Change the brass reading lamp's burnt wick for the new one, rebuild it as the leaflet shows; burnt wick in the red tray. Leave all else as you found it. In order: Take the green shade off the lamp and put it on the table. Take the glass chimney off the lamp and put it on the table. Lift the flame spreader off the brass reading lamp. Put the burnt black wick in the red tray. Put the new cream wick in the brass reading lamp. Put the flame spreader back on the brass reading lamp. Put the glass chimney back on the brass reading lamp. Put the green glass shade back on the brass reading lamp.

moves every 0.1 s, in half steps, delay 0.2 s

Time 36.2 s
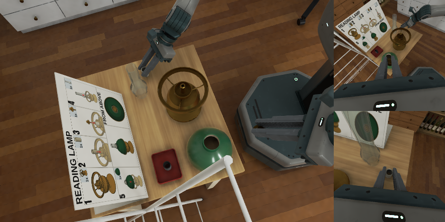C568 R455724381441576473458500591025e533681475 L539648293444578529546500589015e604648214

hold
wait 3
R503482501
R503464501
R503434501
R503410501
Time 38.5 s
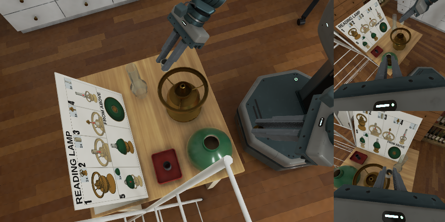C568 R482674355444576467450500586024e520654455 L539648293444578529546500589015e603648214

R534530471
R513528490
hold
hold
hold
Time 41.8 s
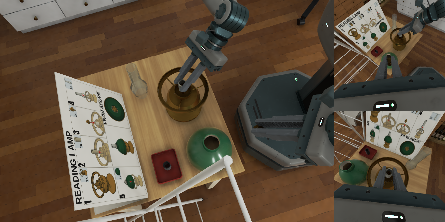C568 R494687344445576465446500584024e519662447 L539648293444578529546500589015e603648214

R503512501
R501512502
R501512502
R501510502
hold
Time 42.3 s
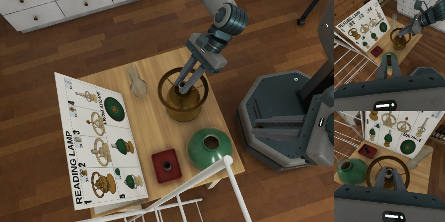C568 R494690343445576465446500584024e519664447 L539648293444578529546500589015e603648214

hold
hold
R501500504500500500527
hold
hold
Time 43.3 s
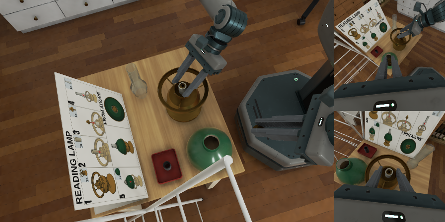C568 R494691344445576465446500584051e520665448 L539648294444578529546500589015e603648214

R529454572500472500500 L424532595501498502500
R530470587498464501500 L417536606
R531484593498460501500 L415536607
R533492593498458501500 L415536607
R530494585500460500500 L415536605
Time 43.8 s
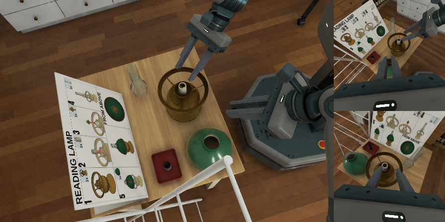C568 R499683355451576457434500575051e522660460 L525654310444578529545500589015e584651224

R525496568500468500500 L413536606
R517496547500478500500 L413536606
L412536604
L418542597
L427552587
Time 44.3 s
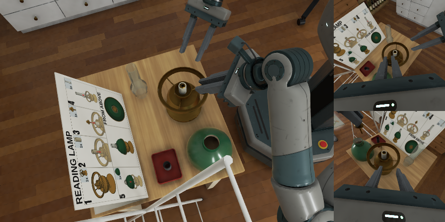C568 R503682370462575446418500558051e531661484 L507662332444578528545500589015e563656242

R503498501 L446558565
L470558538
L489546515
L499528503
hold
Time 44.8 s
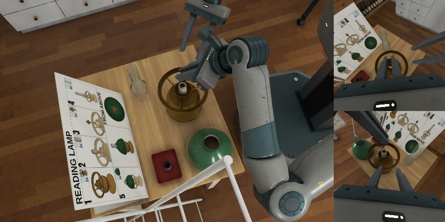C568 R503682371463576446418500557051e532661486 L495673346444578528545500589015e553662257

hold
hold
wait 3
R502500495 L503496497
hold
hold
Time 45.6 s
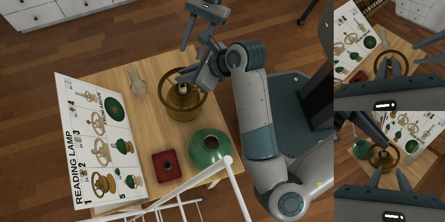C568 R504682370463576446418500557051e532661486 L494676346444578529545500589015e554665257

L501498497
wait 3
L502500499
L503504501
L503508501
L503510501
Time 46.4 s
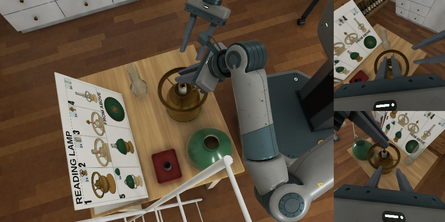C568 R504682370463576446418500557051e532661485 L494676346444578529545500589015e554665256

L503512501
L502512499
L502512499
L502512499
L502512499
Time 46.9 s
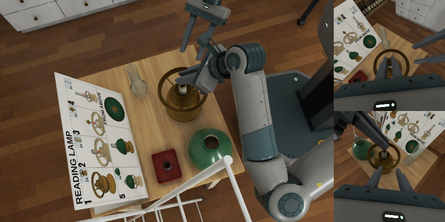C568 R504682370463576446418500557051e532661485 L494678346444578528545500589015e554666256

L502512499
L502512499
L503512501
L503512501
L502512499
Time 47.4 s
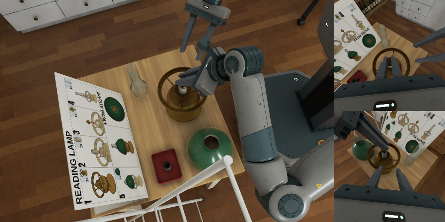C568 R504682370463576446418500557051e532661485 L494681346444578529545500589015e555668256

L504510499
hold
hold
L503500501
hold
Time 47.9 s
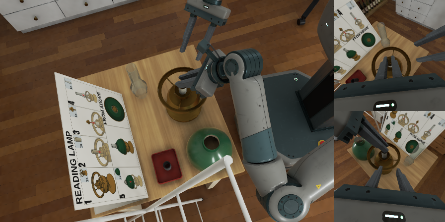C568 R504682370463576446418500557051e532661485 L494683346444578529545500589015e556670255

hold
L502500499500500500526
hold
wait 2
L504490499
L506472498
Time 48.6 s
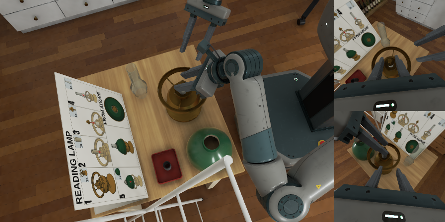C568 R504682370463576446418500557051e532661485 L494684346444578528545500589041e556670255

L496462500500502500540
L465476510
L430506519500502500500
R502498499 L405536527500504500500
L396554531501504502500
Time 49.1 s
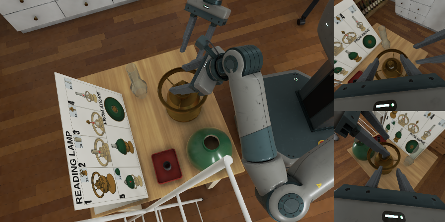C568 R504682370463576446418500557051e532661485 L492679346444578529546500589081e555667256

L393560530
L403558528501502504500
L419548524
L442536517
hold
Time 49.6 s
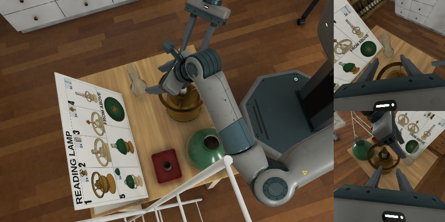C568 R504682370463576446418500557051e532661485 L469691353445578530548499588081e550672267

L488508503
L498500501
hold
L502498499500502500500
L502498499
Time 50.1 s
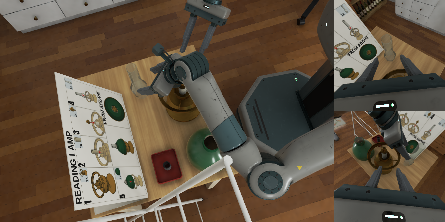C568 R504682370463576446418500557051e532661485 L465694354444577531548500588081e549673269

hold
hold
L487506510
L467514520
L444526533
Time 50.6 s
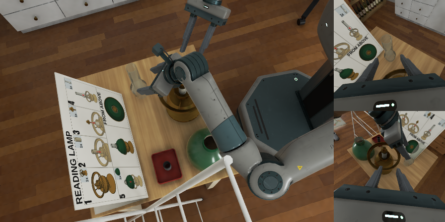C568 R504682370463576446418500557051e532661485 L465694354445577531549500587081e549673269

L432532540
L434536539
L443536531
L462534519
L480530510
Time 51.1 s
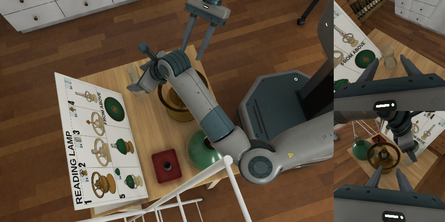C568 R504682370463576446418500557051e532661485 L453700361445578531549499587081e545674278

L493520505
hold
hold
hold
L502498499500500500460
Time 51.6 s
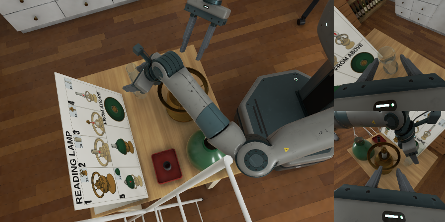C568 R504682370463576446418500557051e532661485 L449705363445577531549500587081e544675283

L501498497500500500460
L501498497500500500471
hold
hold
hold
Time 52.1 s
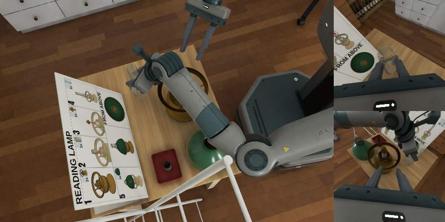C568 R504682370463576446418500557051e532661485 L449705363445577531549500587038e544675283

L502482499501500502493
L502462499501500502504
L502428499
L504400499
L504374500
L504362500
L504356500
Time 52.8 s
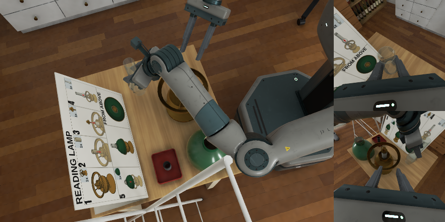C568 R504682370463576446418500557051e532661485 L449694363444577531549500587038e543671283

L506356498
L511356496498502501500
L523358493498506501500
L541364488500514500500
L562374482500522500500
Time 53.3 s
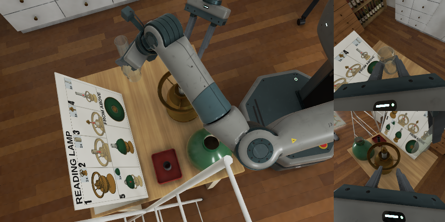C568 R504682370463576446418500557051e532661485 L450666363444577531549500587038e539653285

L587392474500530500500
L608414468500538500500
L623440462500542500500
L632464458499546498500
L636488457499548498500
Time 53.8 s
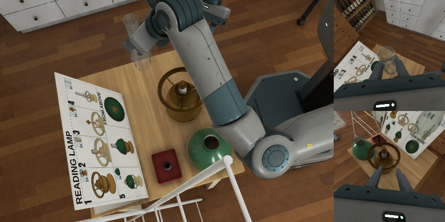C568 R504682370463575446418500557051e532661485 L465643359450577540564501577038e541640279

L632514458499548498500
L611554465501540497500
L584590473501530497500
L550616484501518497500e532602461
L526622494499510498500
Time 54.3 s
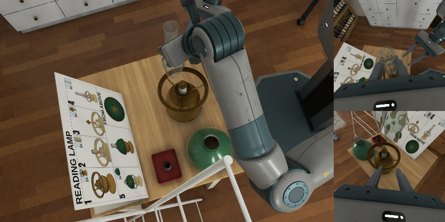C568 R504682370463576446418500557051e532661485 L491646350466577554585501553038e549649260

L511602500
L506576500
L504544500
hold
hold
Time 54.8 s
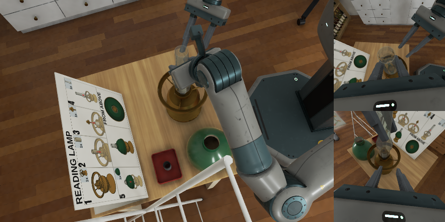C568 R504682370463576446418500557051e532661485 L494665350469577555587500549038e553663256

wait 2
L502498499
L502502499
L504506499
L504510499
L504512499
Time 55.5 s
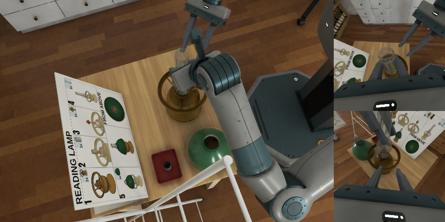C568 R504682370463576446418500557051e532661485 L494667350469577555587500549038e554664256

L502512499
L502512499
L502512499
L502512499
L502512499
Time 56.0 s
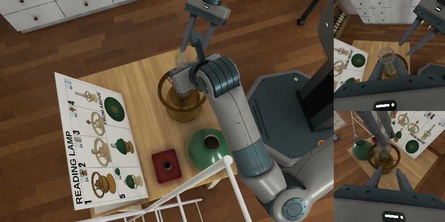C568 R504682370463576446418500557051e532661485 L494670350469577555587500549038e555666255

L502512499
L502508499
hold
hold
L502502499500500500527
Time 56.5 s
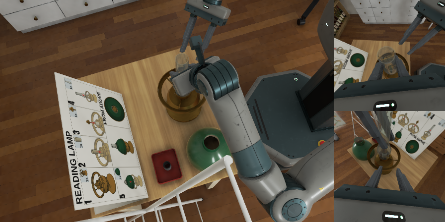C568 R504682370463576446418500557051e532661485 L494673350469577555587500549038e556668255

hold
hold
hold
R509498490500500500540 L509490490
R520498470e484498470 L518476474
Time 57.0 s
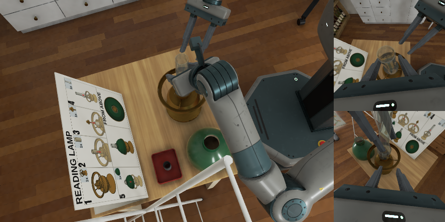C568 R504682370463576446418500557051e532661485 L494673349469577555587500549065e556669255

R538498440e468496442 L531458447
R555498411 L544444420
R567498392 L554444397
R573498381 L558456380
R572500377 L559474371
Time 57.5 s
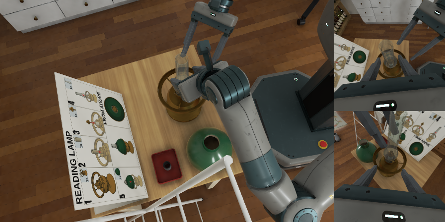C568 R510682360463576446418500557091e528661478 L499667341468577555587500549065e559666249

R568504374 L555488368
R557510372e474500347 L554496366
R547516369e482504357 L553498367
R530526370 L552498365
R515534371 L553498367
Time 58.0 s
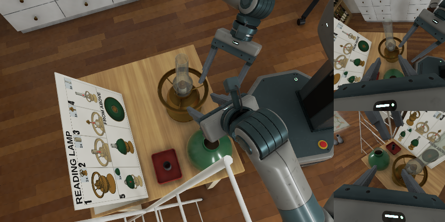C568 R523683334463576446418500557091e519661448 L510663314468577556587501549065e576664232

R502540385 L553498367
R492536409 L553498367
R489528440 L553498367
L551498370
R496506491 L548498382
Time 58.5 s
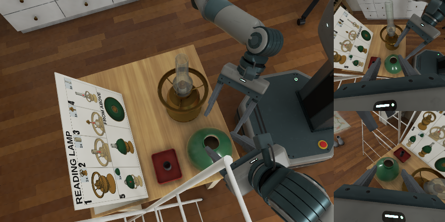C568 R525691310463576447418500557091e519664422 L521663286468577556587500549065e598663218

L539498403
L527498433
L516498464
hold
hold
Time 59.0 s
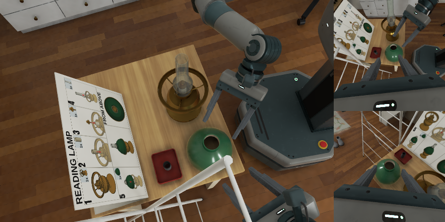C568 R524692308463576446418500557091e520665420 L529663265469577556587500549065e617659211

hold
hold
hold
R501496504 L501498504
L500498506
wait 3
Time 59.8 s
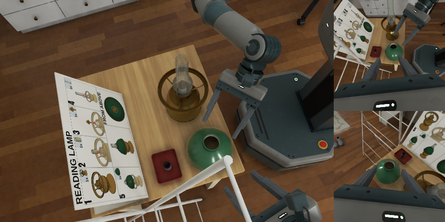C568 R524692308463576446418500557091e520665420 L529663264469577555587500549065e618659210

hold
R494506490
R484518476
R472532457
R464540448
R467540451
